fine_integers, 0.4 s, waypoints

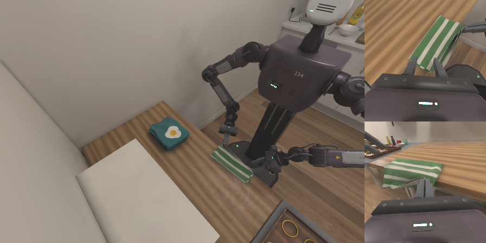R 340 -108 810, 85 48 -20, 49 -87 0, 2. L 384 111 877, 46 -52 -72, -84 -52 -15, 43. Base. Camera 931 190 1725, -42 -51 -75, -75 66 -3
34039,-10769,81016,-21433,-5621,-17455,239,38390,11071,87749,23312,-13874,10458,4328,0,0,0

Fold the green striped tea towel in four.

34029,-10788,81014,-21422,-5629,-17448,0,41228,10037,88295,23313,-16395,7867,4328,1,1,-2
